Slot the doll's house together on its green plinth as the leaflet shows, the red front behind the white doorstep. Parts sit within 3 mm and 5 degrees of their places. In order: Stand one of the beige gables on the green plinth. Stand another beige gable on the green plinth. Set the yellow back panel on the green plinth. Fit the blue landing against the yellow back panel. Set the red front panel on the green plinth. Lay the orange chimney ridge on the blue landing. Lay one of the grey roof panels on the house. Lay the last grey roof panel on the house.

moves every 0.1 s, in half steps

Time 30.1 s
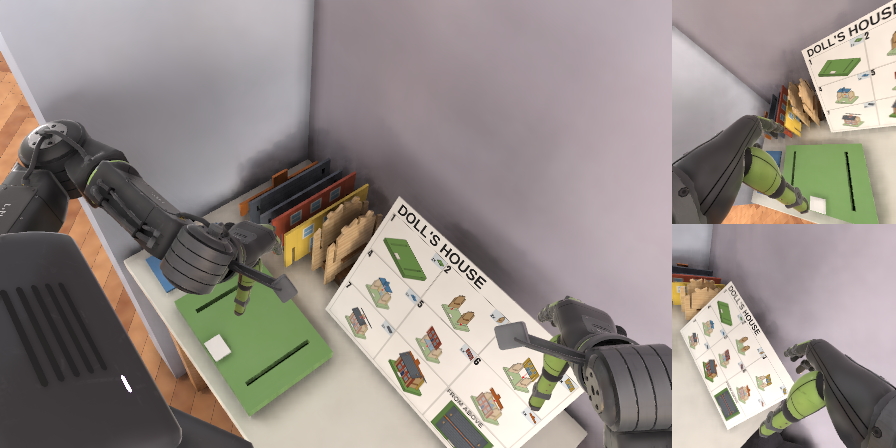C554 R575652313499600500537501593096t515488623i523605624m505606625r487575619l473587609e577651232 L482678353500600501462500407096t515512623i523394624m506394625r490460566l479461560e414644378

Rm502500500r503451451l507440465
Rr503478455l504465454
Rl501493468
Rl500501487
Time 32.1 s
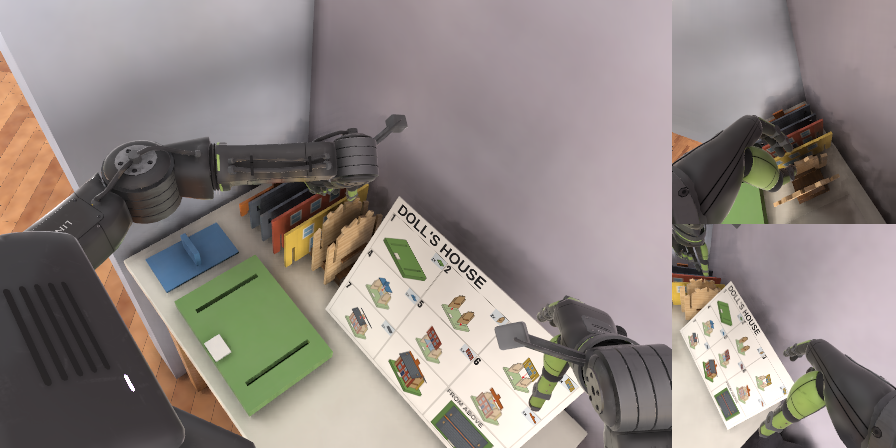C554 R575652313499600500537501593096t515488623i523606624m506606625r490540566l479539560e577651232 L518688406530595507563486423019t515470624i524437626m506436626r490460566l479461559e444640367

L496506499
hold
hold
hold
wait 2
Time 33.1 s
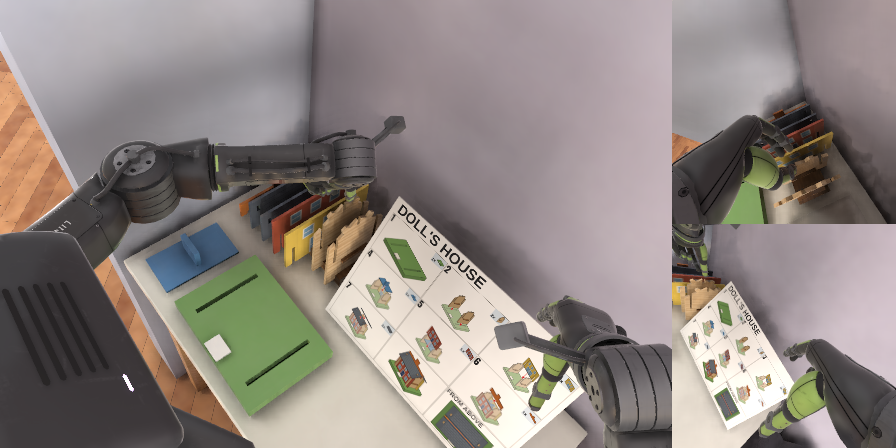C554 R575652313499600500537501593096t515488623i523606624m506606625r490540566l479539560e577651232 L518689406530595507562486423018t515470625i524437626m506437626r490460566l479461559e443641367

L503514497
L506530495
L503546497
L499556498t500494500i500507500m500505500
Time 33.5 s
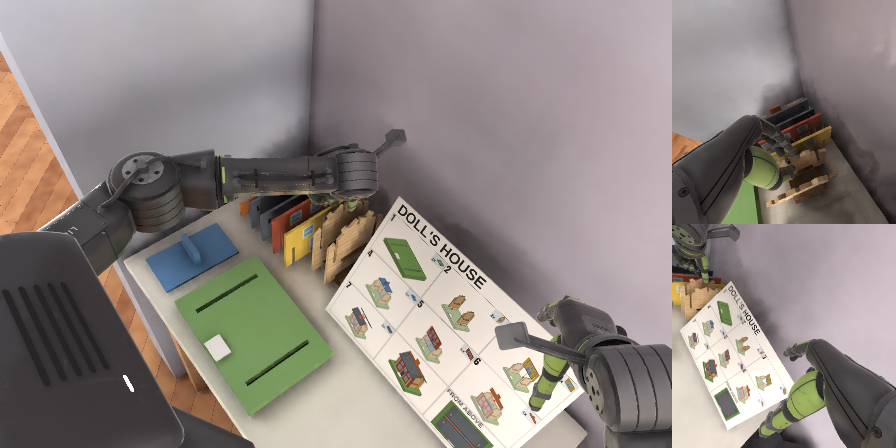C554 R575652312499600500537501593096t515488623i523606624m506606625r490540566l479539560e577651232 L519697405530595507563486423017t515469625i524437626m506437626r490460566l479461559e445644366

L496544499
L498526499t500494500i500507500m500506500
L496512499t500494499i500507499m500506499
L497506497t499494499i500506499m500506499
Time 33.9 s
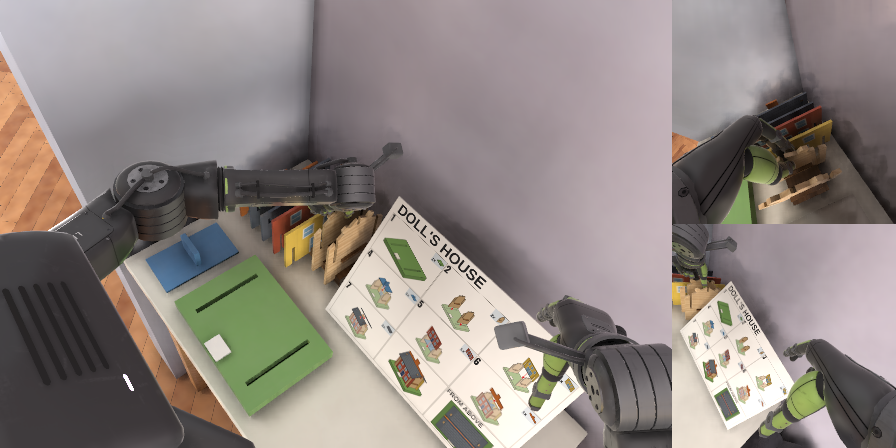C554 R575652313499600500537501593096t515488623i523606624m506606625r490540566l479539560e577651232 L519702405530595507563486423004t515463625i525446626m506444625r490460566l479461559e445649365

Lt499499499i499502499m500505499
Lt500494498i499503499m500501499r500500499
Lt501488496i498505498m500502498r500500497l500499498
Lt502483495i498507498m500503498l501500497
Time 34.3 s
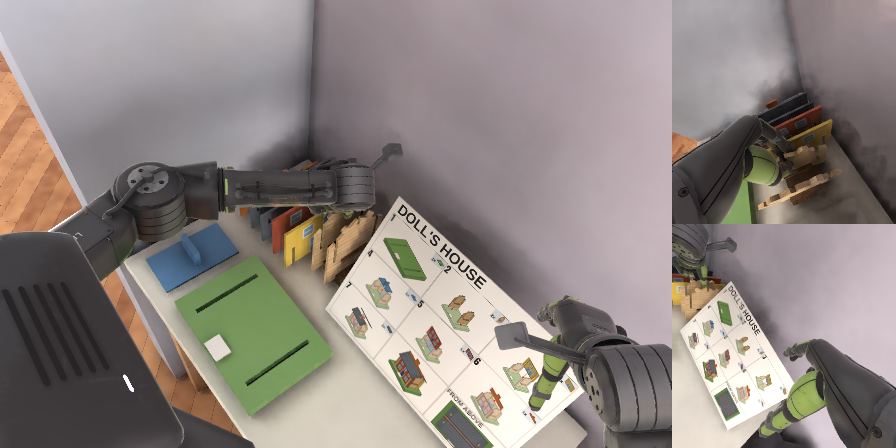C554 R575652313499600500537501593096t515488623i523606624m506606625r490540566l479539560e577651232 L520703405530595507563486423002t515463625i524446626m506445625r490460564l478461558e445649365

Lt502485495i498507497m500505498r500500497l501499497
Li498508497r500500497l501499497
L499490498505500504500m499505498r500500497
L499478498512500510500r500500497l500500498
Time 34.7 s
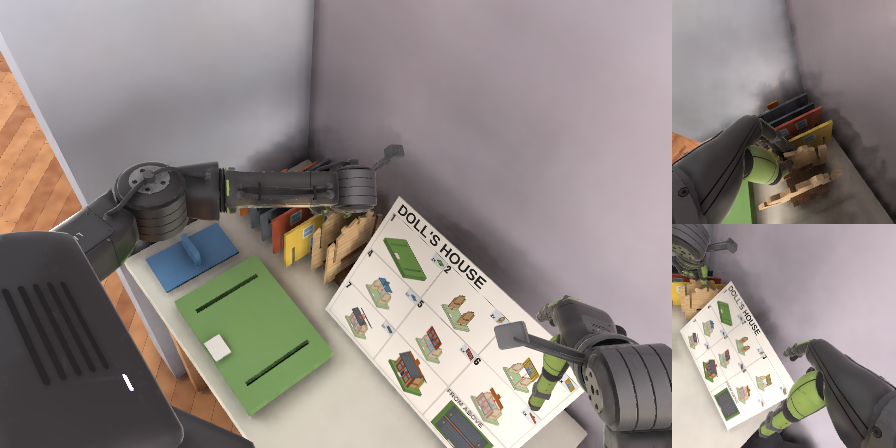C554 R575652313499600500537501593096t515488623i523606624m506606625r490540566l479539560e577651232 L520702405528596510563490423002t515462624i524446626m506445625r490460561l479460555e446649365

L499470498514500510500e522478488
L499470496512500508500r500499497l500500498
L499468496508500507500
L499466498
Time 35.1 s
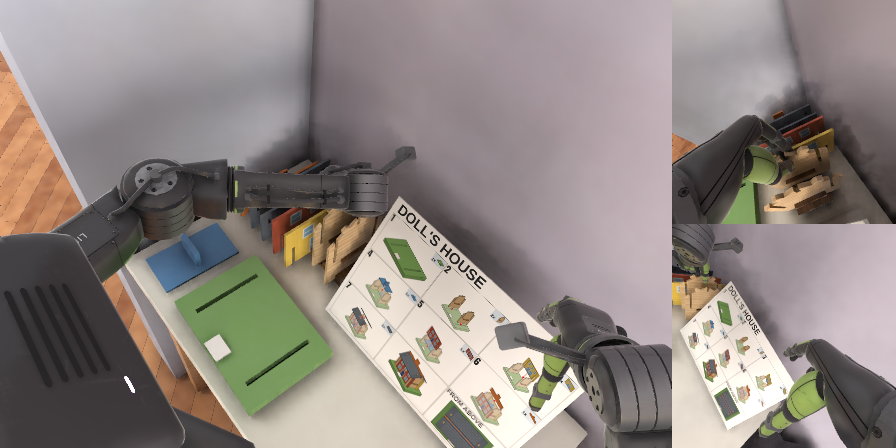C554 R575652312499600500537501593096t515488623i523606624m506606625r490540566l479539560e577651232 L520696405522596517563500423001t515462624i524446626m506445625r490459558l479460553e449645363

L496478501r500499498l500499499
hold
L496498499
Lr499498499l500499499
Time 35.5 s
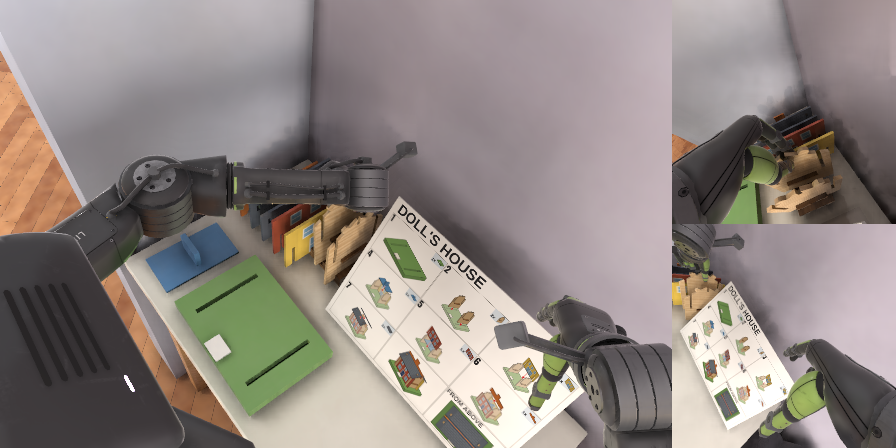C554 R575652313499600500537501593096t515488623i523606624m506606625r490540566l479539560e577651232 L520694405522596517563500423001t515462624i524446626m506445625r490459556l478459552e449643363

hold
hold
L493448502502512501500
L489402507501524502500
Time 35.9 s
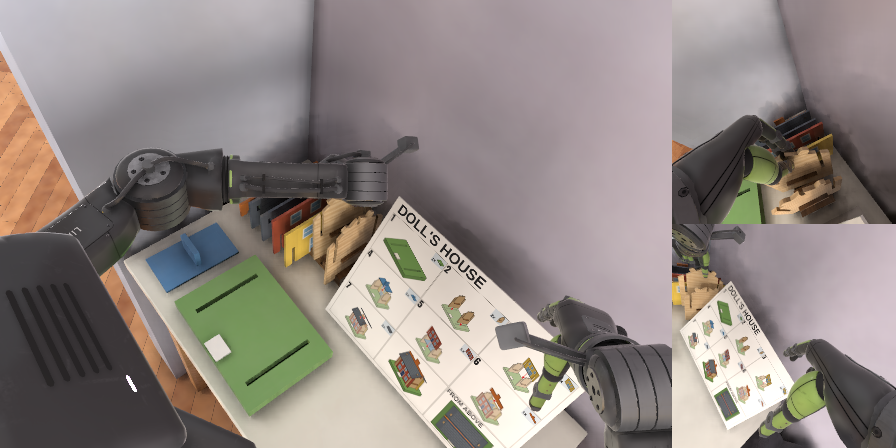C554 R576652313499600500537501593096t515488623i523606624m506606625r490540566l479539560e577651232 L519687406522596517558501419001t515462624i524446626m506445625r490457556l478458551e447641364

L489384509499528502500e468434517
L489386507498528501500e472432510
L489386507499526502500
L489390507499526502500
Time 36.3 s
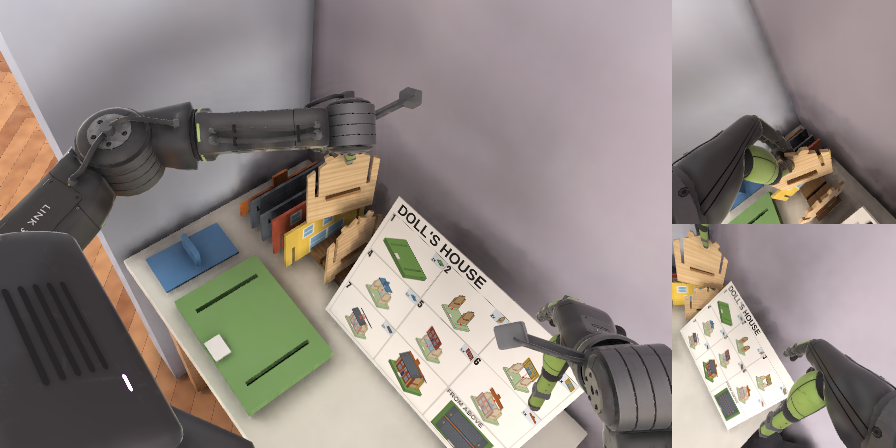C554 R575652313499600500537501593096t515488623i523606624m506606625r490540566l479539560e577651232 L517662407523597511540501408001t515462624i524446626m506445625r490457556l478458551e440627367

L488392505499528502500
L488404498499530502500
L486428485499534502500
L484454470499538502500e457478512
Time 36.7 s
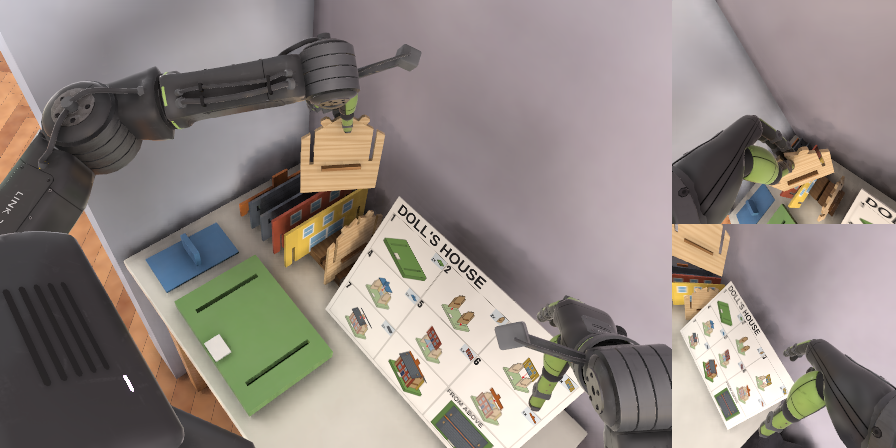C554 R575652313499600500537501593096t515488623i523606624m506606625r490540566l479539560e577651232 L515644405523597505516501401001t515462624i524446626m506445625r490457556l478458551e434618368

L482480457499544502500e446492519
L481500446499548502500e445506523
L481510440499548504500e450512520
L481512440499548504500
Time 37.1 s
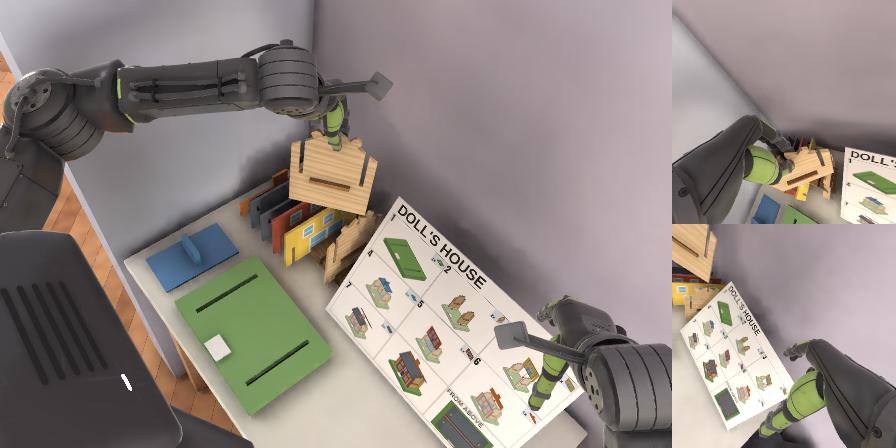C554 R575652313499600500537501593096t515488623i523606624m506606625r490540566l479539560e577651232 L511645393521598497480501402001t515462624i524446626m506445625r490457556l478458551e422618373

L481512438499548504500
L481510438499548504500
L481510440499548504500
L481510440497548503500
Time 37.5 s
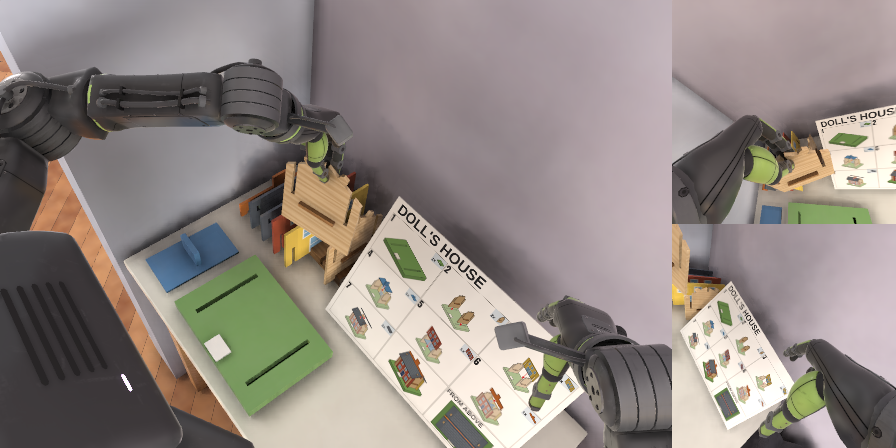C554 R575652313499600500537501593096t515488623i523606624m506606625r490540566l479539560e577651232 L507648379515598490446500416001t515462624i524446626m506445625r490457556l478458551e413622376

L481512440497548503500t501488496m500506497
L481512438499550504500e477516506
L481510438499548504500
L481510438499548504500
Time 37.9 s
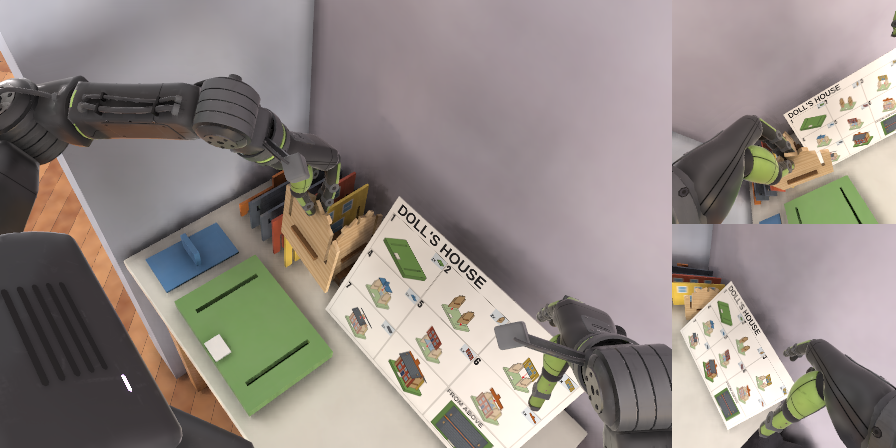C554 R575652313499600500537501593096t515488623i523606624m506606625r490540566l479539560e577652232 L503651366507599485419497441001t515462624i524446626m507445625r490457556l478458551e408626377

L483510438499548504500
L481512438499548504500
L481512440499548504500
L483510438499550504500
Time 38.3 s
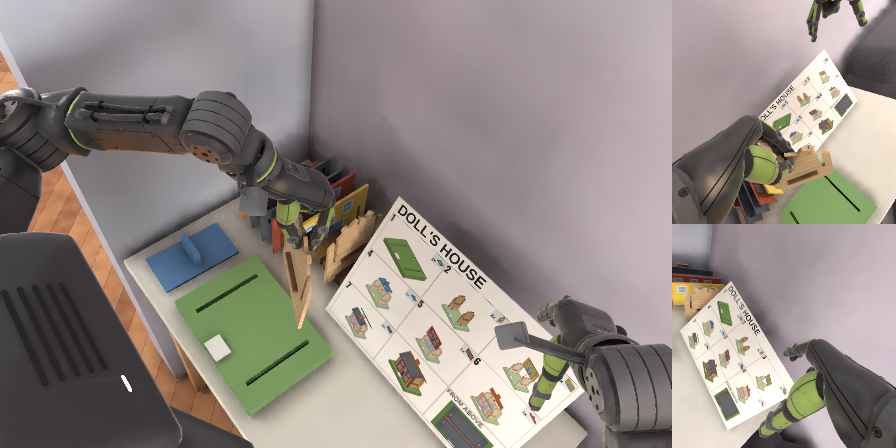C554 R575652313499600500537501593096t515488623i523606624m506606625r490540566l479539560e577651232 L499654352498599484403494476001t515462624i524446626m507445625r490457556l478458551e407630378

L484510436499548504500
L482512436499548504500
L481512438499548504500
L481512440499548504500
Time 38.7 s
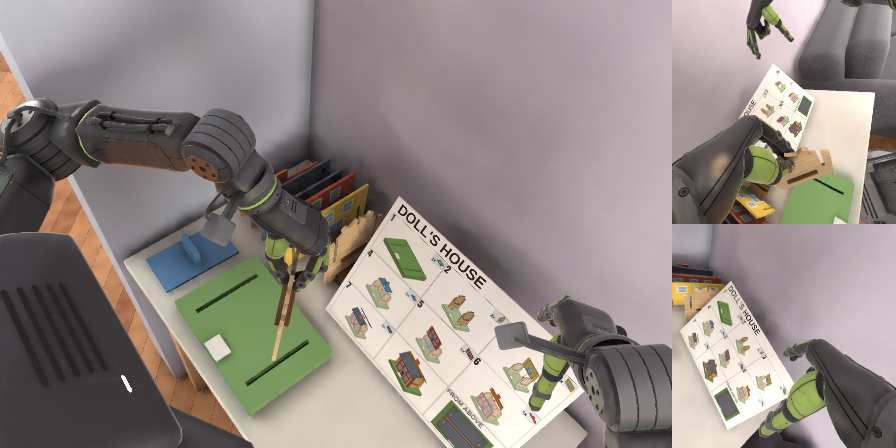C554 R575652312499600500537501593096t515488623i523606624m506606625r490540566l479539560e577651232 L495657339489598486401491513001t515462624i524446626m507445625r490457556l478458551e410635378

L485522447499548504500e526518497
L488536459499548504500e526528497
L492558479499548504500e524546497
L494576498499548504500e523558494
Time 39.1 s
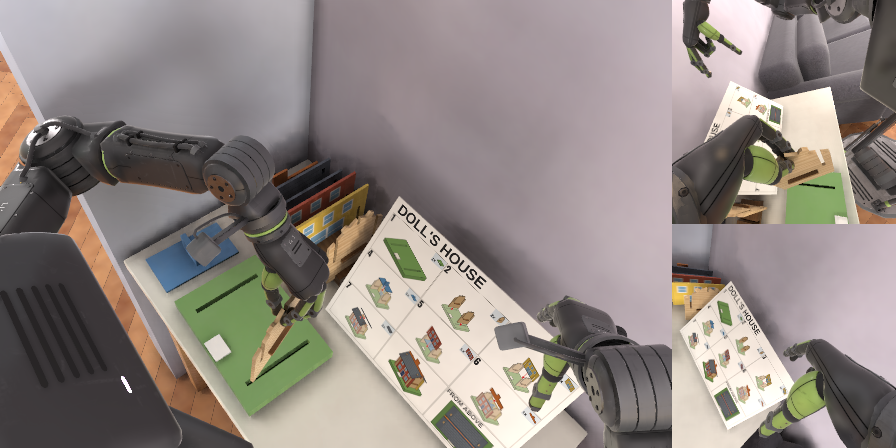C554 R575652312499600500537501593096t515488623i523606624m506606625r490540566l479539560e577651232 L493668332481598491413488548001t515462624i524446626m507445625r490457556l478458551e415641378

L498590512498548506500e519560493
L501590517499544504500
L500578515501534502500
L499560510502524501500
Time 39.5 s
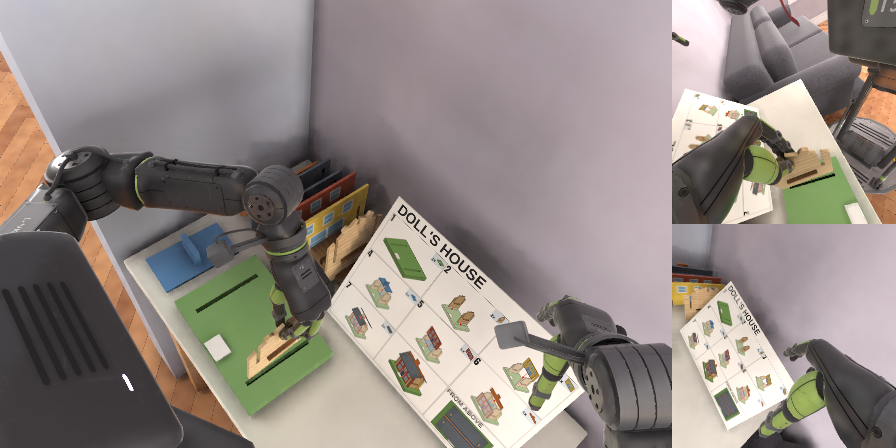C554 R575652313499600500537501593096t515488623i523606624m506606625r490540566l479539560e577651232 L494686336476597497431486571001t515462624i524446626m507445625r490457556l478458551e419654376

L496540505500514500500
L496524501500506500500
L498510501
Lt502487496i499507498
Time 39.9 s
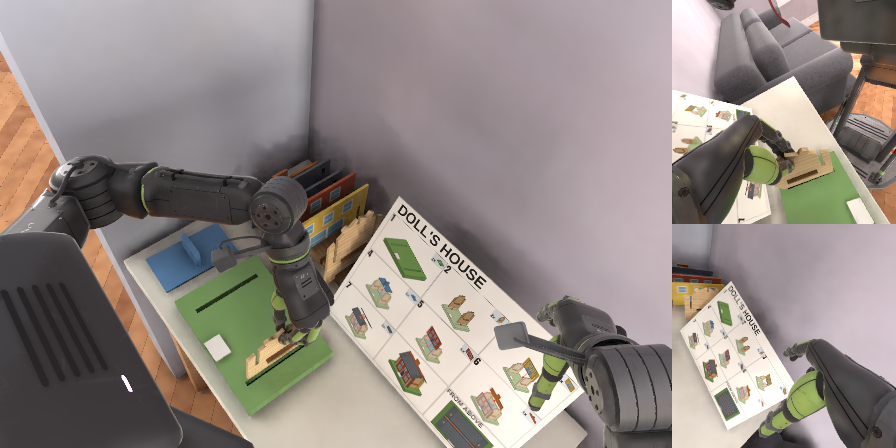C554 R575652313499600500537501593096t515488623i523606624m506606625r490540566l479539560e577651232 L494691336476597497435486575001t515462624i524446626m507445625r490457556l478458551e420657375

hold
hold
hold
L495506496502500499500
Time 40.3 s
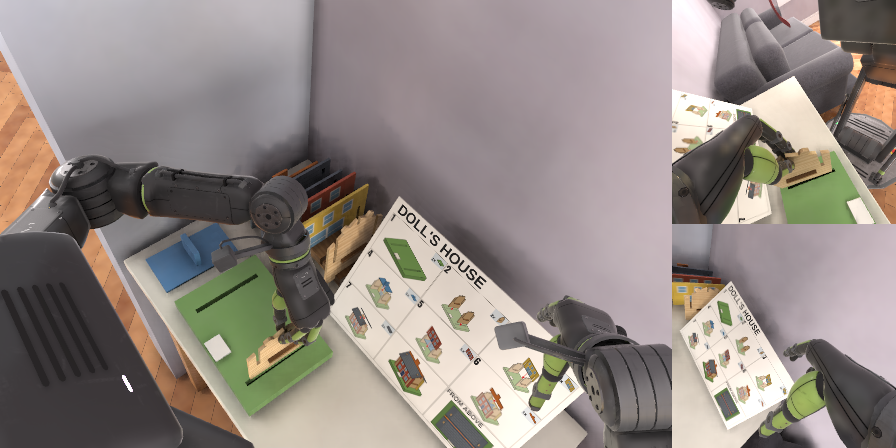C554 R575652313499600500537501593096t515488623i523606624m506606625r490540566l479539560e577651232 L494691336476597498435486574002t515462625i525447626m507445625r490457556l478458551e420657375

L493516496503500497500
L492520498
L492518498501500496500
L494512498
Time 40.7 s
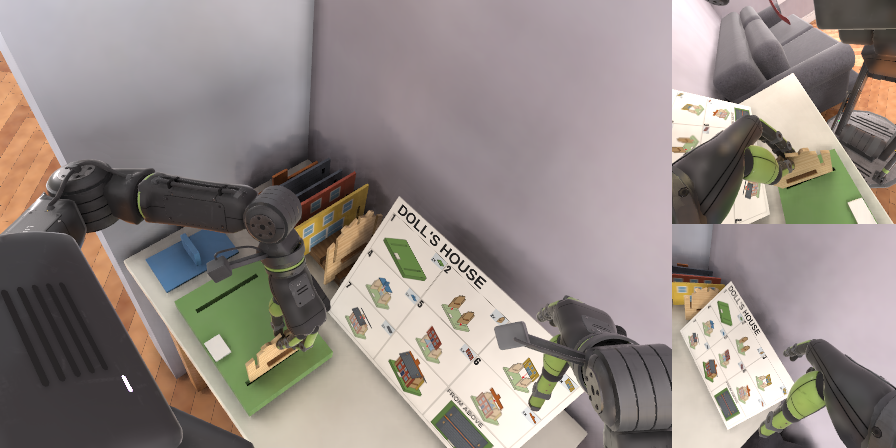C554 R575652313499600500537501593096t515488623i523606624m506606625r490540566l479539560e577651232 L493696336479598499434486574002t515462625i525447626m507445625r490457556l478458551e418660375

hold
hold
hold
hold
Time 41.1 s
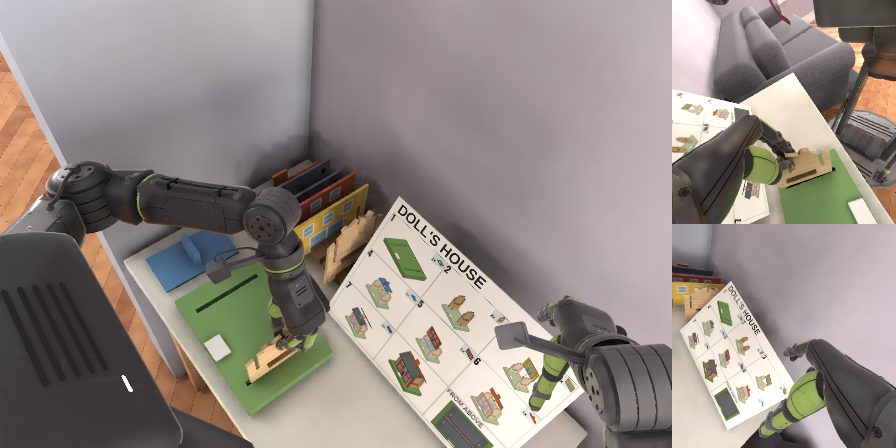C554 R575652313499600500537501593096t515488623i523606624m506606625r490540566l479539560e577651232 L493696336479598499434486574002t515462625i525447626m507445625r490457556l478458551e417660375

L496496501500498500500
L495496503499496502500
hold
L495498503499498502500
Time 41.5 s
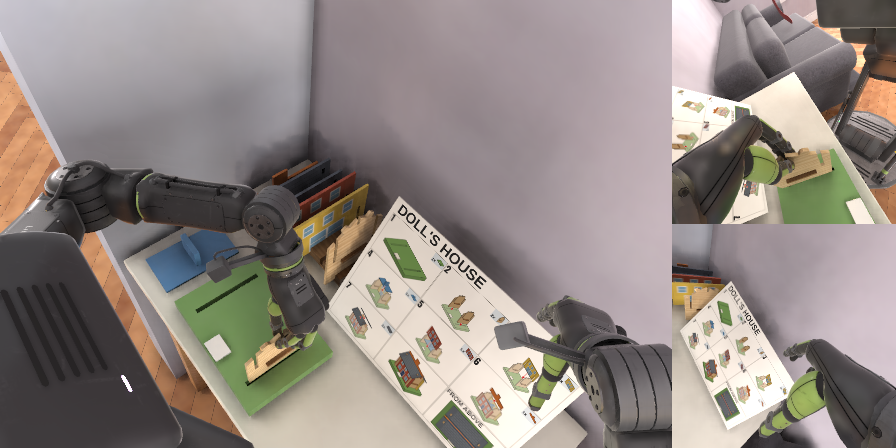C554 R575652313499600500537501593096t515488623i523606624m506606625r490540566l479539560e577651232 L492696336478597498433486573002t515462625i525447626m507445625r490457556l478458551e417660375

hold
hold
hold
hold
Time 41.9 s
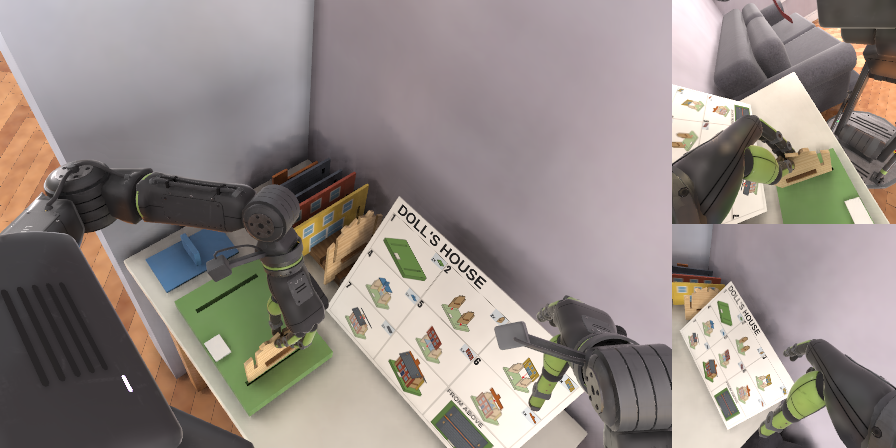C554 R575652313499600500537501593096t515488623i523606624m506606625r490540566l479539560e577651232 L492696337477597498433486573002t515462625i525447626m507445625r490457556l478458551e417660375

hold
L499496498
L499496496
L499496496
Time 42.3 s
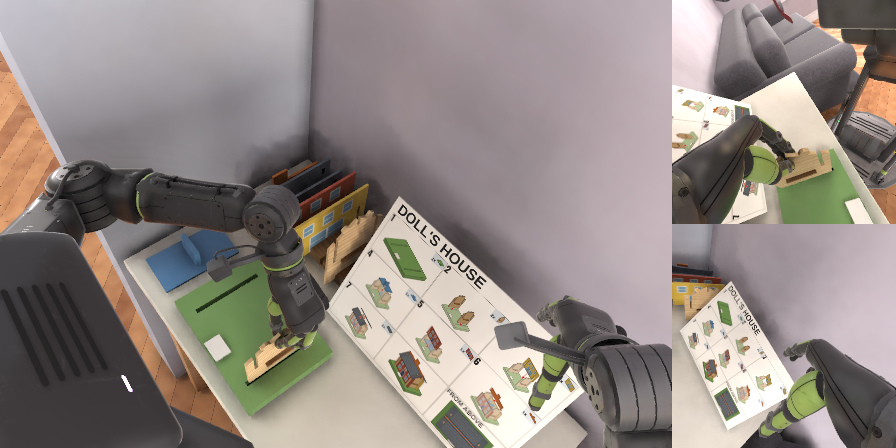C554 R575652313499600500537501593096t515488623i523606624m506606625r490540566l479539560e577651232 L492696336477597498433486573002t515462625i525447626m507445625r490457556l478458551e417660375

L501498496t503487495i498506497m499506497
hold
hold
hold
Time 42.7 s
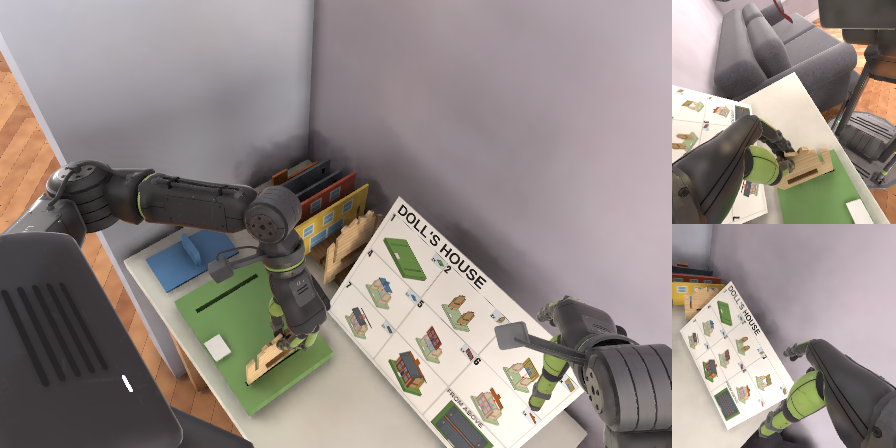C554 R575652313499600500537501593096t515488623i523606624m506606625r490540566l479539560e577651232 L493696336477597498433486573002t516462624i524446626m506445625r490457556l478458551e417660375

hold
hold
L496496499501502498500
L496496499501504498500
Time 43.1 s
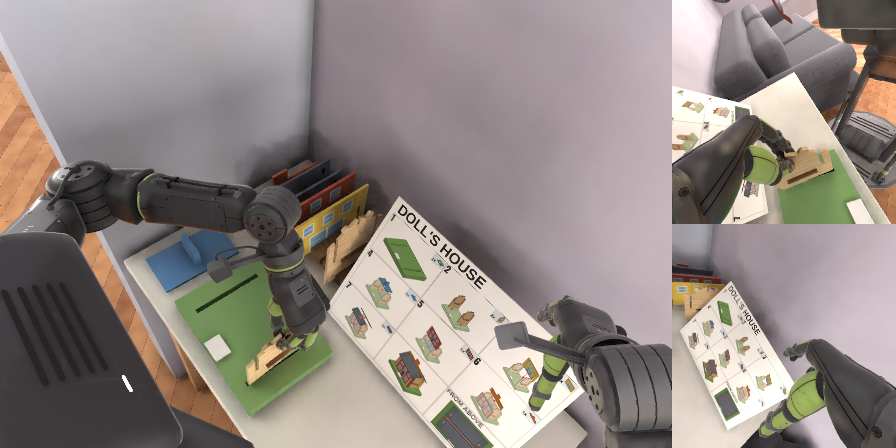C554 R575652313499600500537501593096t515488623i523606624m506606625r490540566l479539560e577651232 L493696336478597498434486573002t516462624i524446626m506445625r490457556l478458551e417660375

L496496501501506498500
L496496501501506498500
hold
L496498499
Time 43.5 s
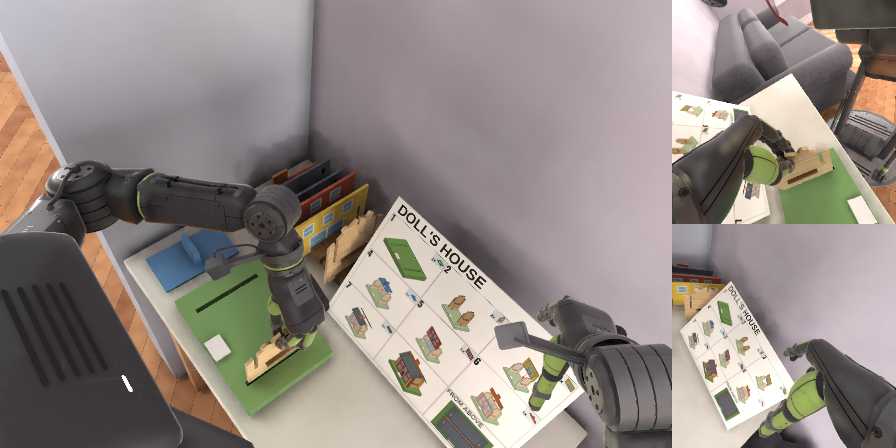C554 R575652313499600500537501593096t515488623i523606624m506606625r490540566l479539560e577651232 L492696336478598499436486575002t516462624i524446626m506445625r490457556l478458551e417660375

hold
hold
hold
L499502498502502501500
L499508496
